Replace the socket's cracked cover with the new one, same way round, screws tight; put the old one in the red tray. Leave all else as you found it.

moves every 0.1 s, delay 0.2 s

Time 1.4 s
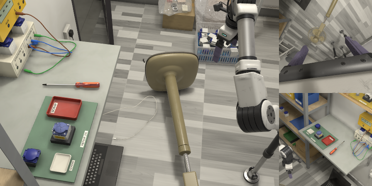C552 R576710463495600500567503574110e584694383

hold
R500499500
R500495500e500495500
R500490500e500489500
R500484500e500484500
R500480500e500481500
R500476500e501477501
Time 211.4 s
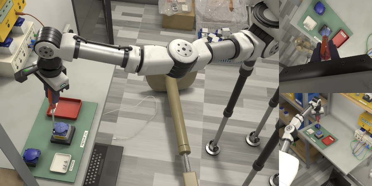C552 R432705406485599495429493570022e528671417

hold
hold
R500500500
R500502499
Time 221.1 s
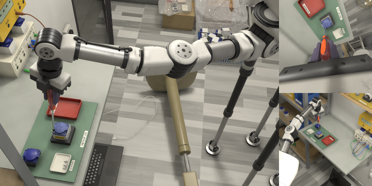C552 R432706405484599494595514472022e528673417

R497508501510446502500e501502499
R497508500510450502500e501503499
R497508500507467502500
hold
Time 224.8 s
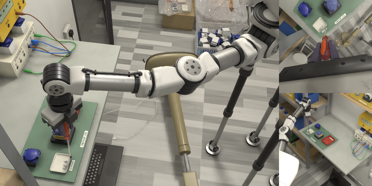C552 R445714383494600496562506578022e534676406

hold
R499497501500500501500
R497494502500499502500
R490493505499497504500
R483495509499495506500
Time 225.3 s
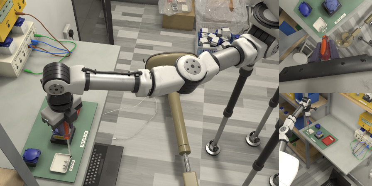C552 R444713383493600496562507578022e534676406

R477499513498493507500
R475504513498492508500
R480509509499494506500
R488511504500497504500
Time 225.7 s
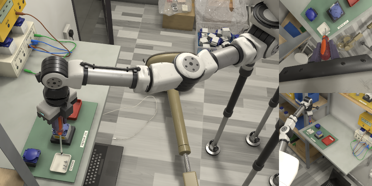C552 R438712386487599494556512582022e532675409

R497511500500498501500
R503508498501499499500
R507504496501500497500
R510501495501500496500
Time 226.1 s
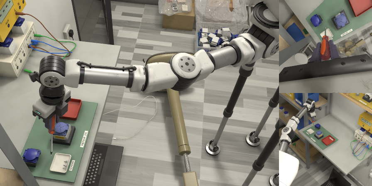C552 R433716389481598492550516585022e531678410

R510500496501500496500
R510501495501500497500
R510502495502500497500
R510502495502500496500
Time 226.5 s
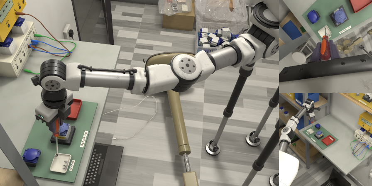C552 R436717387486599494551513585022e531678409

R509502497
R509501497501500497500
R508500496501500497500
R507498497
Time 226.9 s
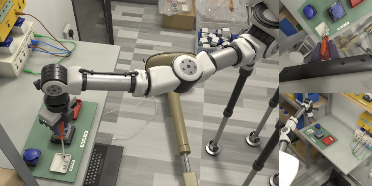C552 R441718385491599496551508586022e532679407

R506499498500500498500
R506498497501500498500
R505496498
R506493498
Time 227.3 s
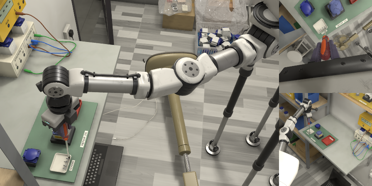C552 R443718384493600497551506586022e533679406

R503491500
R502491500
hold
hold
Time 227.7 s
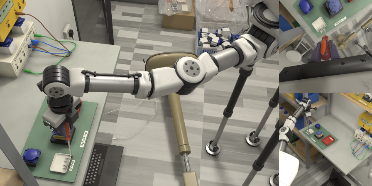C552 R445715383495600498551505586022e533677406

hold
R500493500
R501484501499501501500e503489499
R503473502499503502500
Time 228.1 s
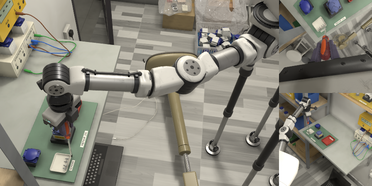C552 R445714383495600498551504586022e533676407

R505469503498506503500
R504471506497515504500
R504479509496525504500
R505487511495535505500
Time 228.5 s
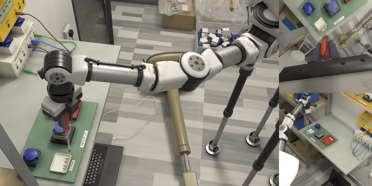C552 R446703384492600496556508582022e535672405

R505494513494540505500e521504477
R505497514493542506500e521505477
R505497515492543505500e517505482
R505498515491543505500e516507484
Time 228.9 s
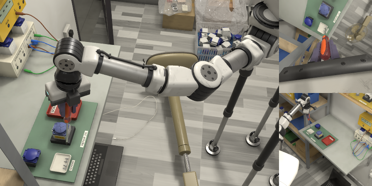C552 R448699390481598495591520536022e544672395

R504499514489542505500e515506486
R504499514488542506500e516506486
R504500515487542506500e515507487
R505501515487541506500e513507488
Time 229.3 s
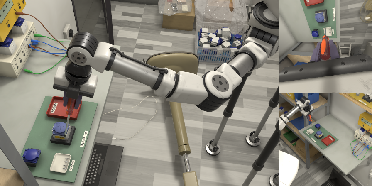C552 R449698395472596495595526482022e549674390

R505501515486541505500e512507490
R504501515484540505500e512506491
R504502515482540506500e512505491
R504503515481539506500e513505491
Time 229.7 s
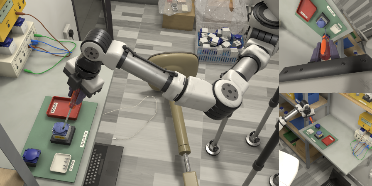C552 R451699401463593496565524428022e555677385

R505504515481539506500e511507492
R504504515481539505500e511505493
R504504515480538506500e511505493
R504505514478537506500e512504493
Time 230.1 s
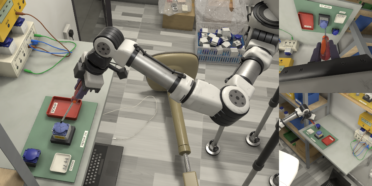C552 R453700408453588496514503401022e560680381

R504505515476537506500e511502494
R504506515475536506500e511503494
R504506515475536506500e511503494
R503507514475535506500e510501495
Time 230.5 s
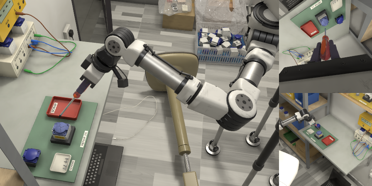C552 R455703415443582496458467416022e566681378

R503508514474535506500e511499495
R503509515472534506500
R504509514471532506500
R503509515471532506500
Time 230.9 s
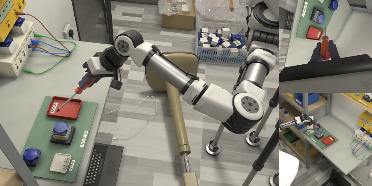C552 R456705420436577497432442456022e569681377

R503510514470532507500e509494497
R502510514469531507500e508489498
R502510514468530506500
R502511514468528506500
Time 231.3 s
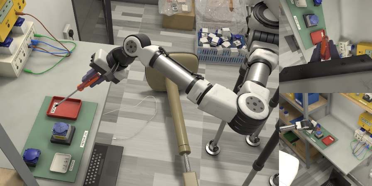C552 R457710426427569497433430525022e573679375

R502512514467527507500
R501513515466527507500
R501514516465527507500
R500518519465525509500
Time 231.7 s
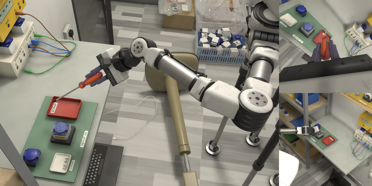C552 R457714431421562497455446571022e574676375

R500523522466523511500
R498528526471518513500
R497532530478513515500
R495536533487507517500
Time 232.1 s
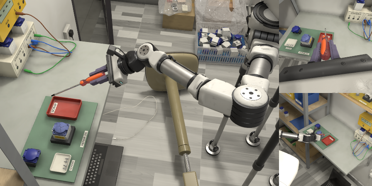C552 R457724441412547499493490599022e570676377

R493538533495503518500
R491540533499501518500
R490541532500500518500e483570523
R490541530500500517500
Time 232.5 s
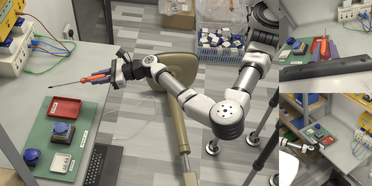C552 R455737453404527501501501600022e563695379

R490540527500500515500
R493537520500500510500
R496532512500500506500
R498523505500500503500
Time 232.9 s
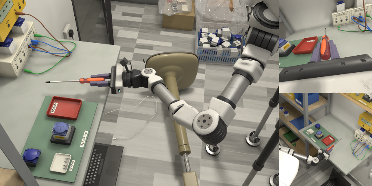C552 R451754466400505501501501600022e556721390

R499515502
R500507500
hold
hold
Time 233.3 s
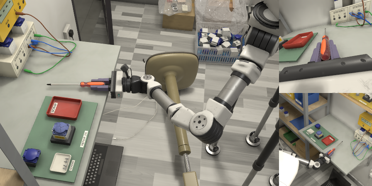C552 R451763468400502501501501600022e556730396

hold
R500499500
hold
R500501500
R500503500
R500505500
R500506500
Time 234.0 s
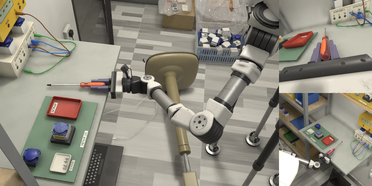C552 R451764468400502501501501600022e556731396

R500506500
R500506500
R500500500
hold
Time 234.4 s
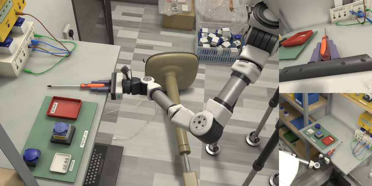C552 R451765468400501501501501600022e556732396

hold
hold
hold
hold
R500500500500500500527
